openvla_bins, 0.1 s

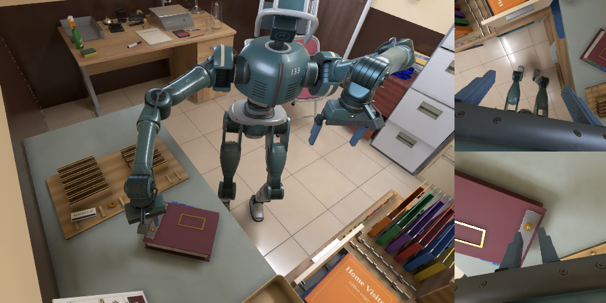R -252 237 830, -8 68 73, -91 24 -33, 26. L 295 -30 706, -8 68 73, -100 -3 -8, 110. Base. Camera 889, 8 -68 -73

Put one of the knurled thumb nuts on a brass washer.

114 121 132 126 141 142 86 128 128 128 128 128 128 255 128 128 128
